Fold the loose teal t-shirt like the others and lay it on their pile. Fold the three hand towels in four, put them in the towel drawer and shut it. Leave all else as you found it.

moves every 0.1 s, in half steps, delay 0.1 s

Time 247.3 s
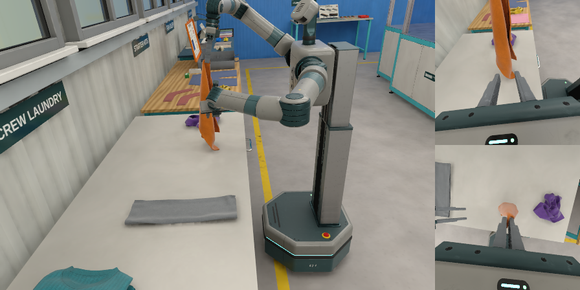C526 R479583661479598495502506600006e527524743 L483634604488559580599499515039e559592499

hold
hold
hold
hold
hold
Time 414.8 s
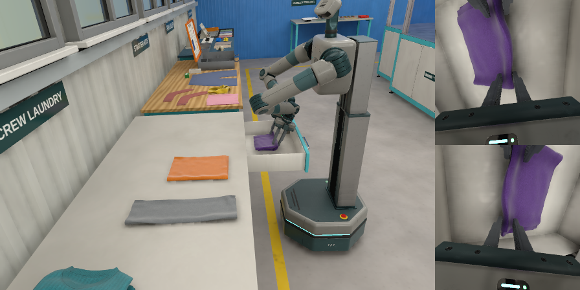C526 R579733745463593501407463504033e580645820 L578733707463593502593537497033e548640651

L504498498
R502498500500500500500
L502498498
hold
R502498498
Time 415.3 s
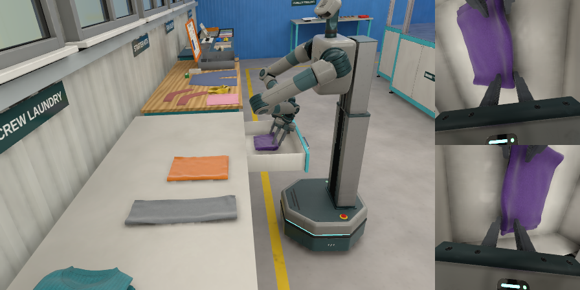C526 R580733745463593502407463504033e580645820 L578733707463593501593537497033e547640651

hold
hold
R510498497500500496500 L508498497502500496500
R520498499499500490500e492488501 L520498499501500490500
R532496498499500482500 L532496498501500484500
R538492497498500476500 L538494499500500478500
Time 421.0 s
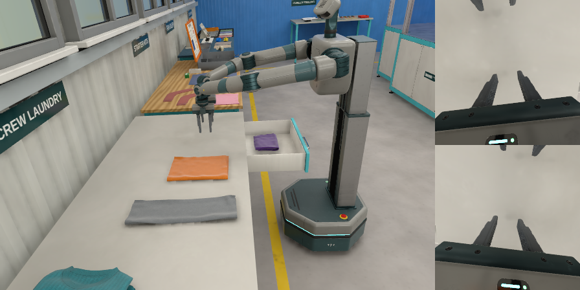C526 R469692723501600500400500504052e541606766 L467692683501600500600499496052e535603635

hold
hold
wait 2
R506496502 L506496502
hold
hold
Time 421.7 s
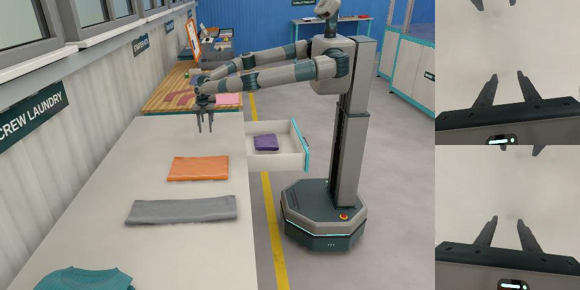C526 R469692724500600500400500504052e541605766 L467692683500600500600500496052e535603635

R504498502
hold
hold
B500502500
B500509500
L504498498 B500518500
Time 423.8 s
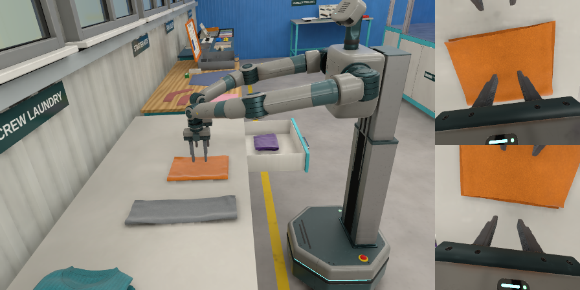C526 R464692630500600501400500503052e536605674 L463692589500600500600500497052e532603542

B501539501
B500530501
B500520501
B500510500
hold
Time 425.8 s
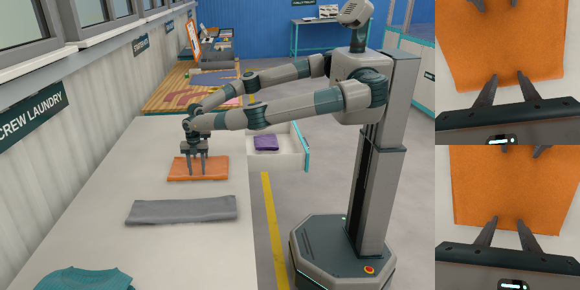C526 R462701616501600500400501504052e536611655 L460701576500600500600500496052e532610535

R504502500500500502500
hold
hold
hold
R504496500
hold
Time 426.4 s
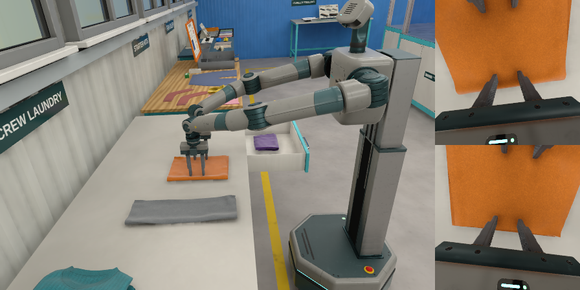C526 R462701616500600500400500504052e536612655 L460701576500600500600500496052e533611536

hold
R504496498
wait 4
R504498500 L504498500
R504502500 L504502500
R504506500 L506506500
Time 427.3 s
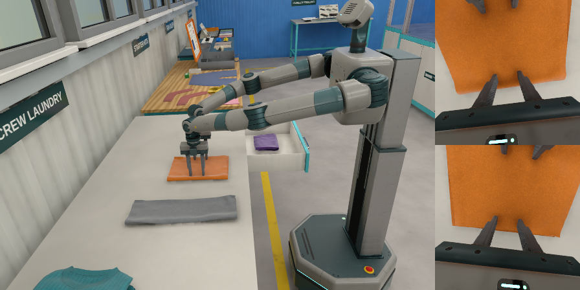C526 R462701616500600500400500504052e536612655 L460701576500600500600500496052e533611536

R504508502 L506508500
R504510502 L504508498
R504510502 L504508500
hold
hold
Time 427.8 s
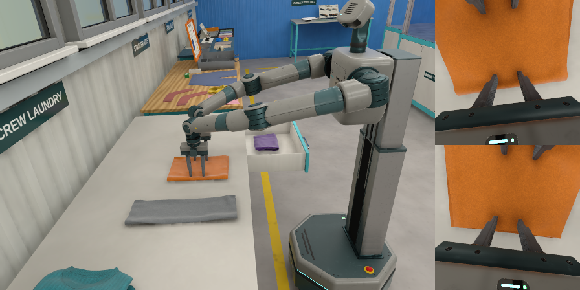C526 R462702616500600500400500504052e536613654 L460702576500600500600500496052e533612537

R504506502500500500493 L504504500500500500493
L506506500
hold
R504508502
R504506502500500500495 L504506498500500500495
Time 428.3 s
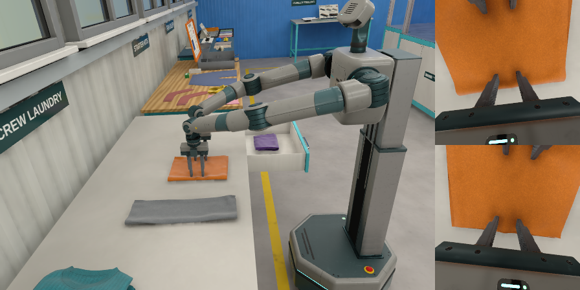C526 R462702616500600500400500504046e536613654 L460702576500600500600500496046e533612537

hold
hold
hold
R504508502500500500493 L504504498500500500494
hold
R504506502 L504506500
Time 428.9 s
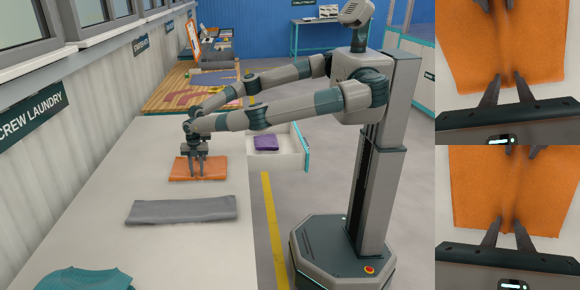C526 R462702616500600499400500504035e536613654 L460702576500600500600500496036e533612537

hold
R504506502502502498495 L504506500500500500494
hold
hold
R504508502500500500500 L506506498
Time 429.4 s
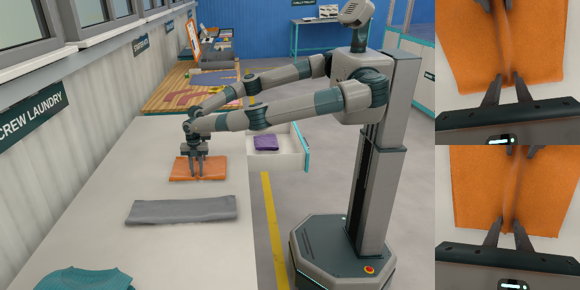C526 R462702616500600500400500504031e536613652 L460702576500600500600500496031e533612537

R504508502500500500494 L506506498500500500493
R504506502
R504506502500500500500 L504506498
hold
R504508502500500500494 L504506498498500500494
hold
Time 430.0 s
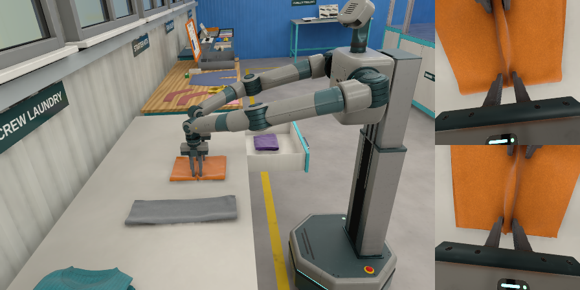C526 R462702616500600500400500504020e536613653 L460702576500600500600501496021e533612537

hold
R506506502
R506506502500500500494 L504506498500500500492
hold
R504508502 L504506498500500500492
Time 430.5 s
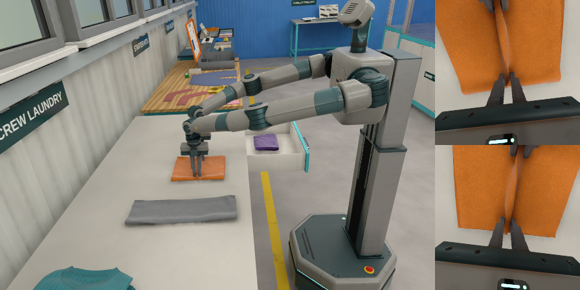C526 R462702616500600499400500504016e536613653 L460702576499600500600501496016e533612537

hold
R504508502500500500493
hold
R504506502
hold
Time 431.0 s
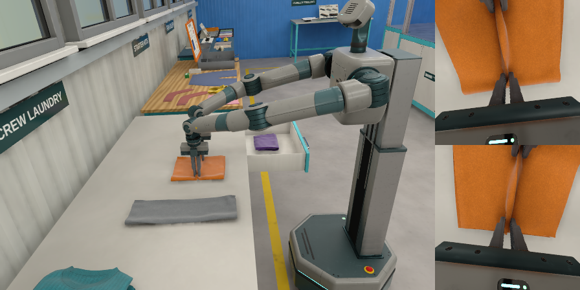C526 R462702616500600499400500504014e536613653 L460702576499600500600501496010e533612537

R504508502502500500493 L504506498500500500497
hold
R504506502502500500494
R504506502500500500494
R504506502500500500494 L504508498
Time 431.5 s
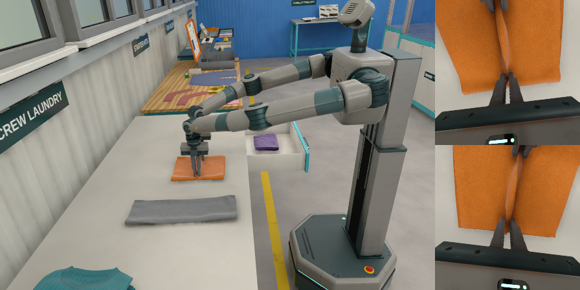C526 R462702616500600500400500504013e536613653 L460702576499600500600501496009e533612537

R504508502
L504506498
R504506502
hold
hold
R504508502
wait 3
R504496502 L504494498
R504484502 L504482498
R504470502 L504470498500500498500
R502456504 L504458498
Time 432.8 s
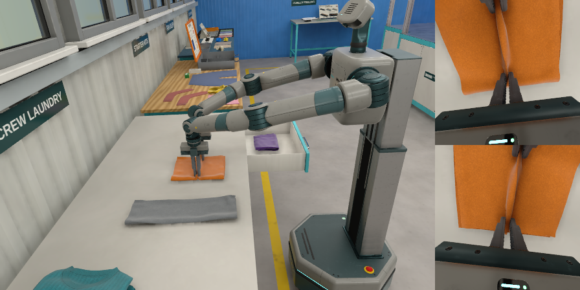C526 R462702615500600500400500504013e536612655 L460701576500600500600500496007e533611535

R504444504 L506446498
R504438502 L506438498
R504434502 L506432498
R504428502 L504430496
R506426502 L506424498500500502500
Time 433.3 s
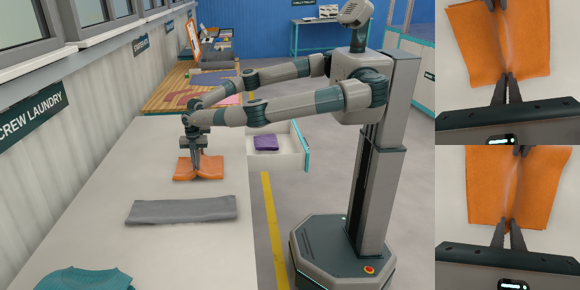C526 R462691616500600500400500504013e535606659 L460690576500600500600500496006e531604531

R508422501500500502500e495454514 L510424499e497454482
R514422501500500504500 L516422497500500504500
R518424501500500506500 L520424499500500506500
R524430500500500506500 L524428498500500506500
R524434500 L526436498
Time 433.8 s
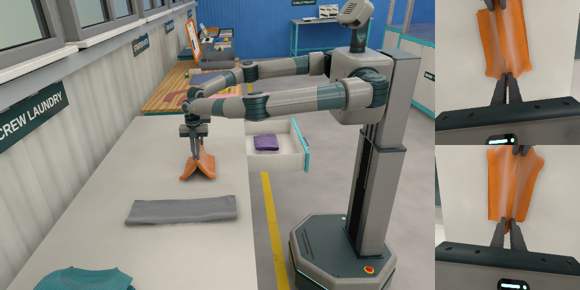C526 R464676616497600500400497504013e535596667 L462676576497600500600503496006e531593523

R524442500500500504500 L526444498500500504500
R522448500 L526450498
R522456500500500504500 L524456498500500504500
R518462501 L522462498
R514474501 L516472499
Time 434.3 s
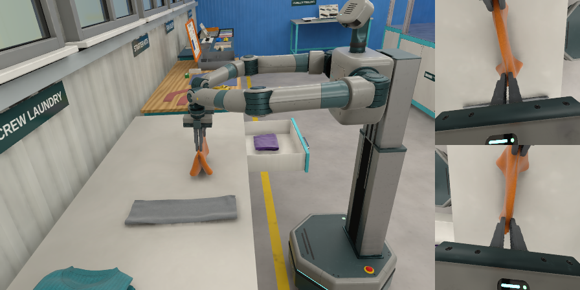C526 R468665616494600500400494504013e536590673 L466665576494600500600506496006e532587515

hold
hold
hold
hold
hold
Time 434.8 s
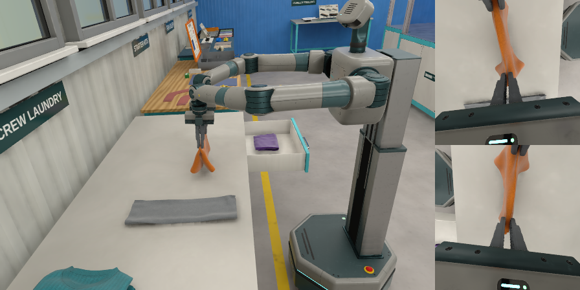C526 R469663616494600500400494504013e536589674 L468663576494600501600506496006e532586515

hold
hold
hold
hold
hold
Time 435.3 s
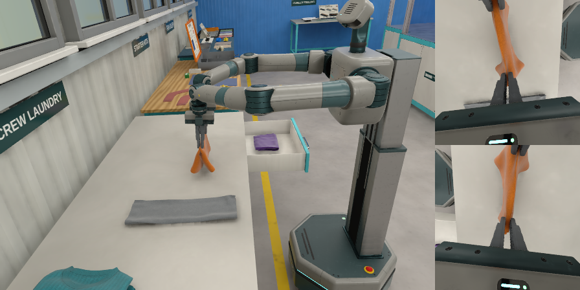C526 R469663616494600500400494504013e536589674 L468663576494600501600506496006e532586515

hold
hold
hold
hold
hold
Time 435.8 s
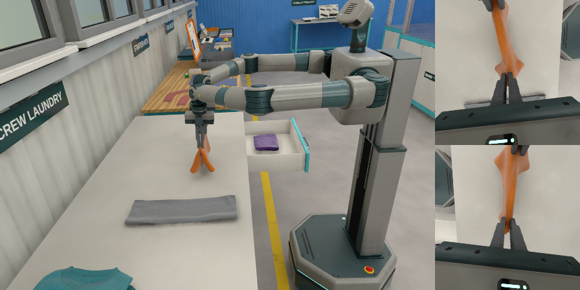C526 R469663616494600500400494504013e536589674 L468663576494600501600506496006e532586515

hold
hold
hold
B500495500
B500487500
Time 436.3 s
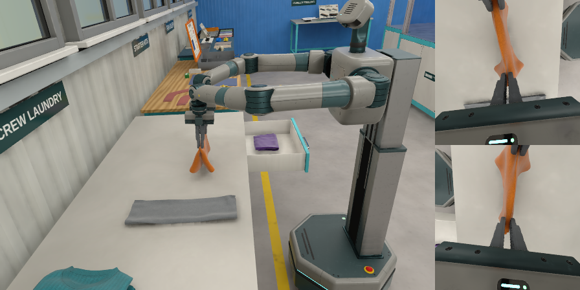C526 R469663616494600500400494504013e536589674 L468663576494600501600506496006e532586515

B499477500
B499468499
B498459499
B498451499
B498444499
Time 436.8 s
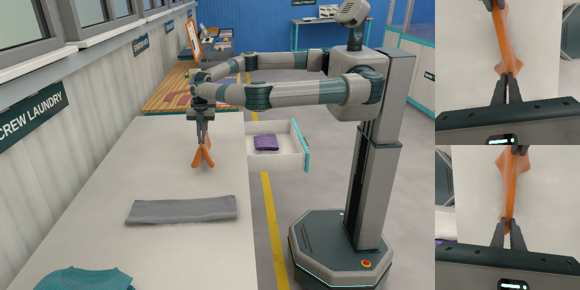C526 R470663632494600500400494504013e538589693 L469663592494600501600506496006e533586534

B498439499
R502498502 B498435498
B498431498
B498429498
B497429499
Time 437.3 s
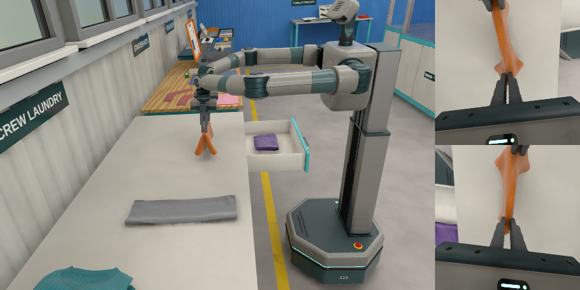C526 R472663667494600500400494504013e540589728 L471663627494600501600506495006e535586569

B497430498
B497432498
B498435498
B498440499
B498446499
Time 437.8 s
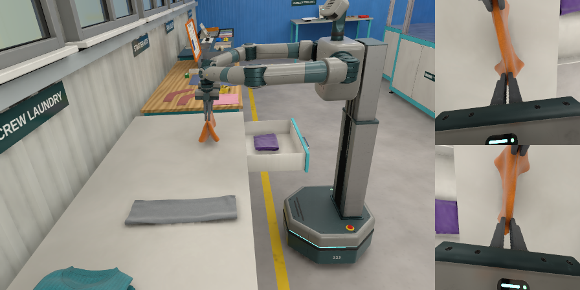C526 R475663704493600500400493505013e543589764 L473663664494600501600506495006e537586605

B498454499
B499462499
B499470499
B499479499
L502498496 B500489500
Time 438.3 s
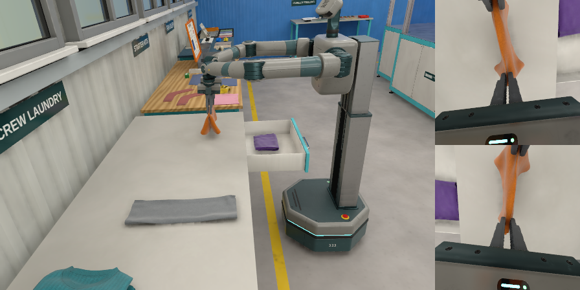C526 R477663726494600500400494505013e545589783 L475663686494600500600506494006e538586624

hold
hold
hold
hold
hold
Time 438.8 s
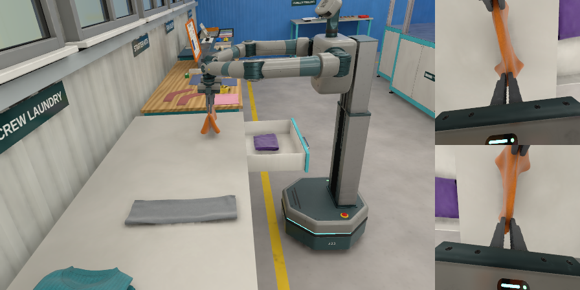C526 R477663727494600500400494505013e545589784 L475663687494600501600506495006e538586625

hold
R502498500
hold
hold
R504498500
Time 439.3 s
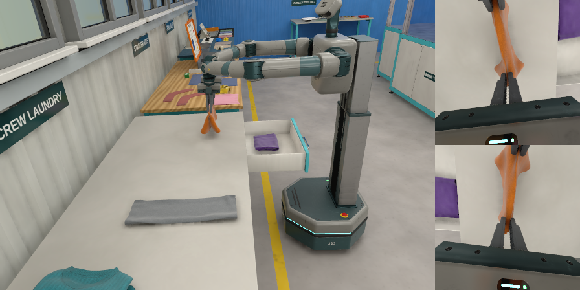C526 R477663727494600500400494505013e545589784 L475663687494600501600506494006e538586625

hold
R514496505 L514496505
R531492512500500502500 L533492512500500502500
R548488521 L550490520500500504500
R558486524500498504500 L560488524
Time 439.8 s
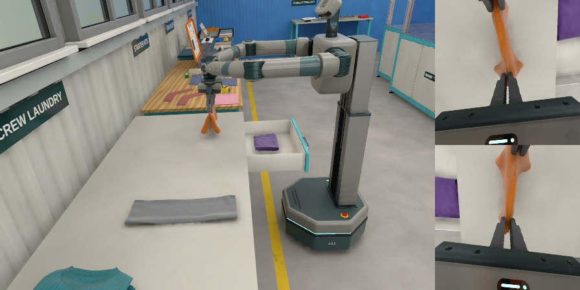C526 R479663728493600500400493505013e546589788 L477662688493600501600507494006e538586623

R564488525 L564488525500498504500
R568490525500498504500 L566490527500498504500
R570492525 L570492527e502486494
R572494527500500504500e525492560 L574494529500500504500e502488494
R576494526e526492558 L578494528500500504500e502490494
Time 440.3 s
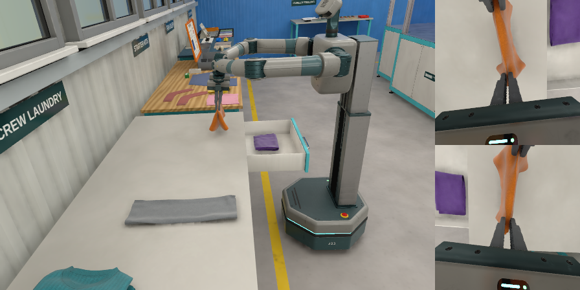C526 R492661733490599501401490504013e551587802 L490661694490600501599510495006e539583619

R580496528498500504500e528492560 L582496528500500504500e500492500
R584496528 L584496528500498504500
R588498530500498504500 L588498530500498504500
R594498529500498504500 L594498529500498506500
R600502529500500506500 L602502529499500508500
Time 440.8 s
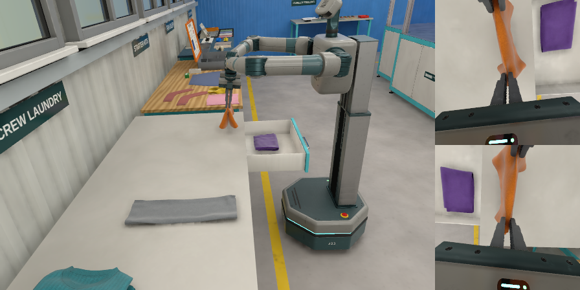C526 R508660739486599500401486504012e558586815 L506660700486599501599514496006e540581618

R606506528501500508500 L609506530499500510500
R612510530501500510500 L614510530501500510500
R612516528501500510500 L612516528501500510500e494502531
R608520526501500510500 L606520524501500510490e494502533
R594524521501500510500 L592526521501500510500
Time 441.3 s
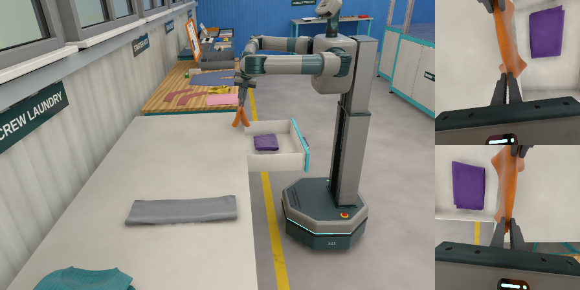C526 R529662745479598500402479504012e566588827 L528662706479598500598521497006e539580623

R575530516501500510500e520518529 L573530517501500510500
R555540512501500512500 L555540512501500512500
R541556509501500514500 L541556509501500514500
R531572506501500516500 L533572506501500516500
R524582502501500516500 L524582504501502516500
